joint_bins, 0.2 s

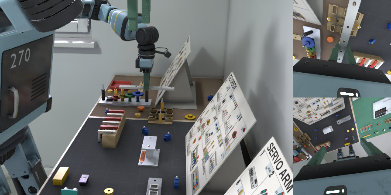R joints 115 14 -69 85 -78 115 -104, 430 -42 479, 0 0 -100, 0 -100 0, 110. L joints 55 87 -64 116 79 -75 39, 324 459 144, -1 0 -100, 14 -99 0, 21. Torso joints 503. Base. Camera 650 -871 600, -22 91 -35, 97 24 0

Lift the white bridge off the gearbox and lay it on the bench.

128 128 128 128 128 128 128 255 149 99 116 117 120 113 142 24 128 128 128 128
